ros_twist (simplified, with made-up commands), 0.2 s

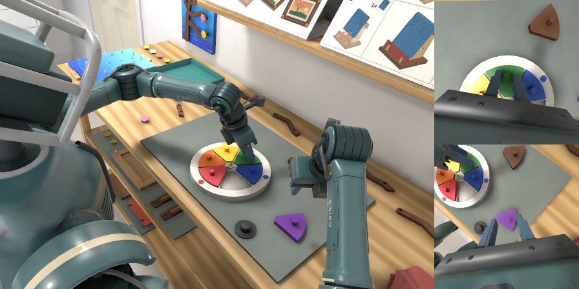R 496 -232 137, 26 33 -91, 79 -61 0, 40. L 558 6 49, 39 -10 -92, -29 -96 -1, 25. Base. Camera 29 -480 628, 51 60 -62, 79 -62 5

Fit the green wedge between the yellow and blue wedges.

right_twist: {linear: {x: -0.014, y: -0.009, z: -0.076}, angular: {x: -0.05, y: -0.01, z: 0.53}}
right_gripper: {position: 0.040}
left_twist: {linear: {x: -0.012, y: 0.040, z: 0.095}, angular: {x: 0.00, y: 0.00, z: 0.00}}
left_gripper: {position: 0.040}
cmd_vel: {linear: {x: 0.000, y: 0.000}, angular: {z: 0.00}}
